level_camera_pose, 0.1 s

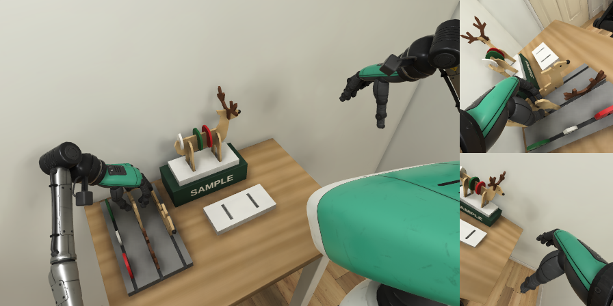R 315 411 594, 0 100 0, -43 0 90, 96, tips 15 -12 123, 21 106 124, 4 106 125, -13 107 122, -28 104 102. L -227 628 479, 1 100 1, -88 1 -48, 20, tips 15 -30 125, 24 -65 125, 6 -65 125, -10 -40 66, -21 -39 59. Base. Camera 730, 1 68 73, 100 -2 0
R579603398500600500457500590096t500500500i500500500m500500500r500500500l500500500 L443657370501600501412501452020t500500500i500500500m500500500r500500500l500500500 B500500500

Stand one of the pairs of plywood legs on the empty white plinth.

L443659370501600501412501452010t500495500i500505500m500504500
